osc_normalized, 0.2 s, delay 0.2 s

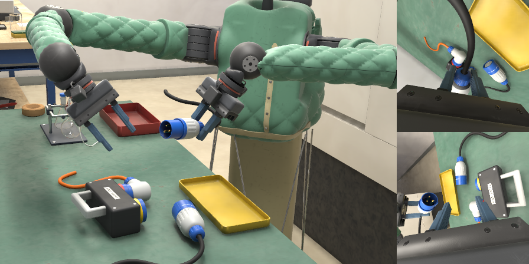R 914 -156 204, -13 62 -78, 60 -58 -56, 55. L 767 -20 193, 21 -51 -83, 48 80 -37, 32. Camera 2065 370 651, -91 -27 -32, -30 95 4

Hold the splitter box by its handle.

[0.108, -0.081, -0.149, -0.173, -0.126, 0.029, 0.45, 0.042, -0.005, -0.077, 0.196, -0.078, -0.055, 0.59]
